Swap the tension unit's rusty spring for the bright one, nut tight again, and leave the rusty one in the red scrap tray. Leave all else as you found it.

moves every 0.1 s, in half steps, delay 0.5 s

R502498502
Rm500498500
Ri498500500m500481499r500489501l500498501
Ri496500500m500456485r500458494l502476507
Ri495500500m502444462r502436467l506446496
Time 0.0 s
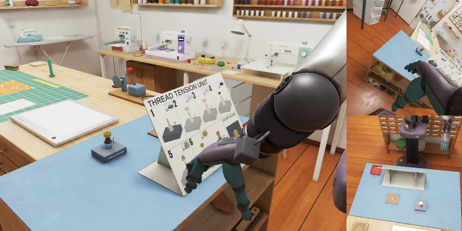C523 R517585351500600500424500565096t515488623i521606624m504606625r487607622l472604602e598476370

Rm502458456r503448447l507438468
R502500500i498500500m502481468r502475456l504461454
Rl502488462
Rm500499493
Rm500500495r500501495l501501494
R502494502l500500498
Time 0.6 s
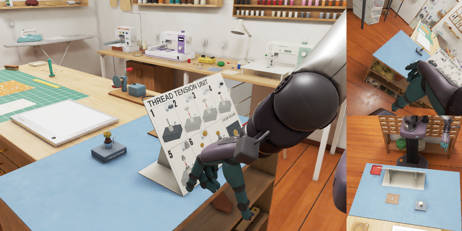C523 R517585351500600500424500565073t515488623i516605624m505548592r489543592l477551599e598476370

R502482502e500484500
R502464502e500466500
R502444500e502450500
R502432500e504442502
R502434500e502440502
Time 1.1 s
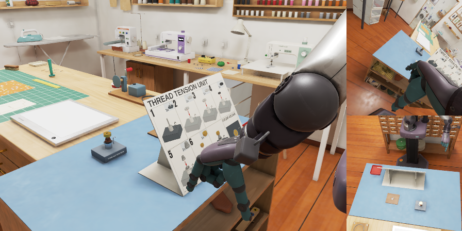C523 R517585351500600500424500565072t515488623i516605624m506544574r490540567l479539560e598476370

R502436502e500440502
R502440502e498442500
R502440502e500442500
R502442500e500442498
R504446500e496444496
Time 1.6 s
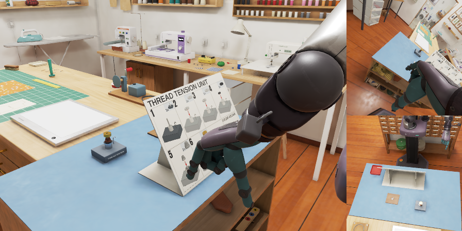C523 R517575351500600500424500565072t515488623i516605624m506544574r490540566l478539560e599467370

R502460500e492450494
R502476502e492468494
hold
hold
hold
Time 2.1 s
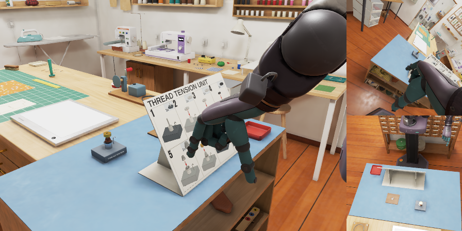C523 R517564351500600500424500565072t515488623i516605624m506544574r490540566l478539560e599456370

hold
B501502500
B505508500
B512519500
B520531500
B527541500
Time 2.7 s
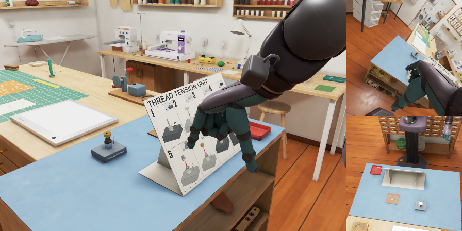C523 R517561351500600500424500565072t515488623i516605624m506544574r490540566l478539560e598452370

B532548500
B534552500
B535554500
R504498502 B534554500
B533551500
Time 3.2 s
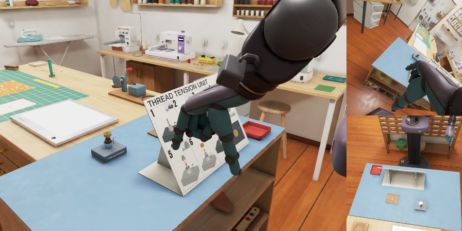C523 R504561347500600500424500565072t515488623i516605624m506544574r490540566l478539560e585452366

B529545500
B524536501
B517526500
B509514500
hold
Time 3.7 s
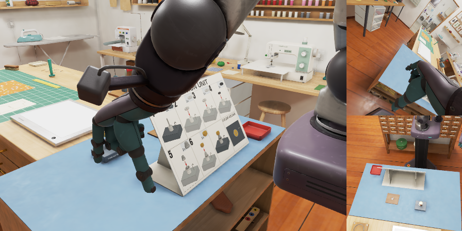C523 R472561337500600500424500565072t515488623i516605624m506544574r490540566l478539560e554452356

hold
hold
hold
hold
hold
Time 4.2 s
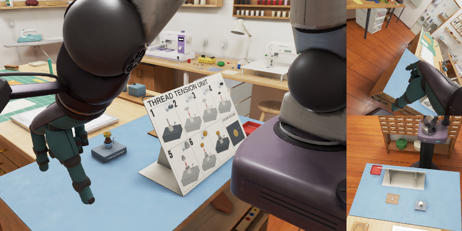C523 R458561334500600500424500565072t515488623i516605624m506544574r490540566l478539560e541452353

hold
hold
R500504518500508500500t500510501i499490501
R497510538500516500500t500512501i499489501
R492518570500524500500t500513501i500487501
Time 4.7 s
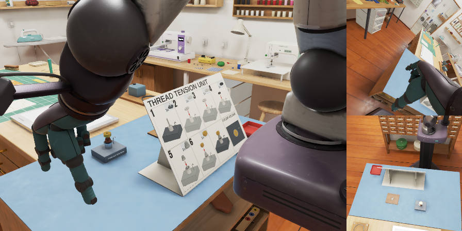C523 R459561333500600500424500565072t515488623i516605624m506544574r490540566l478539560e540452352

R489526596500528500500t500512500i500487500
R485532618500530500500t500513500i500487500
R484536634500532500500t500513500i500488500
R482538643500534500500t500512500i500488500
R482538645500536500500t500511500i500495500
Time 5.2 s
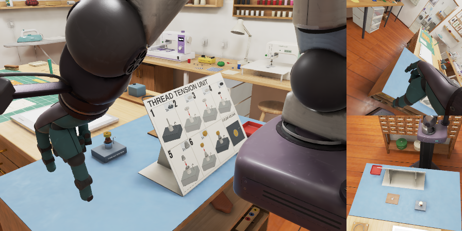C523 R458562338500600500428500569054t515499624i515594625m506544574r490540566l478539560e539452352

R482540647500538500500t500507500i500495500
R482538647500540502500t500502500i500497500
R484540646500540502500t500498500i500499500
R484538646502542502500t501511498i501488498m500500499r500500498l501500499
R484538646502542500500t500501500i500499500m500500501r500500499l501500500
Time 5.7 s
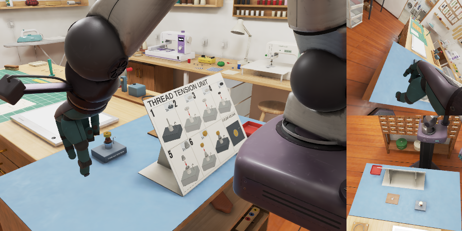C523 R455569362501600500444501583027t515517624i515576625m506543574r490540566l478539560e533454354

R482538645502542500500t501514497i502487497m500500499r500500498l500500499
R482540647500542500500t499496501i499504501m500500501r500500501l500500501
R482540645500542502500
R484540646500542502500
R484538646502542502500
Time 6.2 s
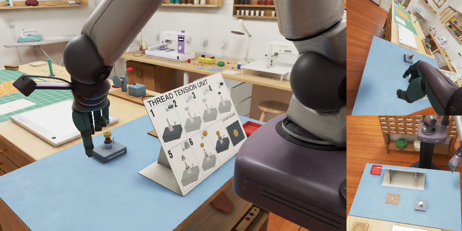C523 R450577390500600500469500595015t516526624i516568624m506543574r490540565l479539559e521460357

R484538644502542500500i500501500
R484540644500542500500
R484540644500542500500
R484540644500540502500e446580589
R484540644500540502500e452586593
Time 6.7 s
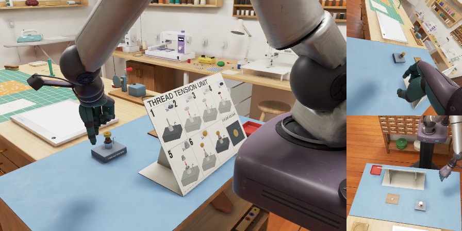C523 R446585418500600500496500600020t515522625i515572625m506543574r490540566l479539560e507469366

R484540644500538502500e457592597
R484540640500538500500e463600595
R486538632500536500500e468606593
R487534616502534500500e476606585
R491528598502532502500
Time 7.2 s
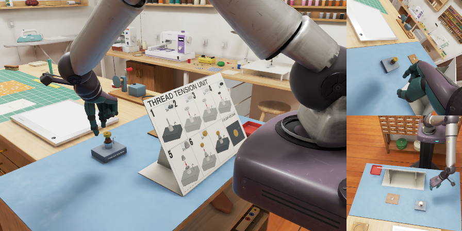C523 R442593446500600500524500597021t515522625i515572625m506543574r490540566l479539560e495483381

R494520574502530502500
R495514554500526502500
R499510536500518502500
R501506522
hold
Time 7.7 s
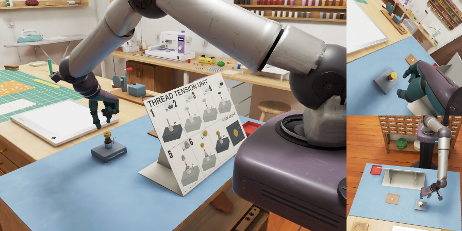C523 R438600470501600500546500589021t515522625i515572625m506543574r490540566l479539560e489502399

R502500504500502500500
hold
hold
hold
hold
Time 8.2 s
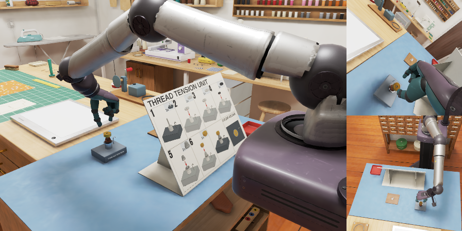C523 R437602478500600500556500583021t515522625i515572625m506543574r490540566l479539560e488512405

hold
R504498500
R506496500
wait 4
R508510494
R512522488
